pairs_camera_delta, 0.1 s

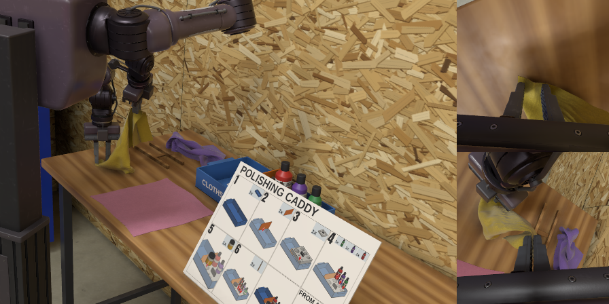R -287 -136 1897, -16 60 78, 37 -70 62, 2. L -413 24 1985, -7 94 33, 96 -3 27, 23. Base. Camera 846, 8 -92 -39

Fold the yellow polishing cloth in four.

R: position x=+0 y=+0 z=+0 grip=-2 | L: position x=-1 y=+2 z=+1 rotation rx=-0.1 ry=-0.1 rz=+0.1 grip=-6 | base forward=+0 left=+0 turn_left=+0.0
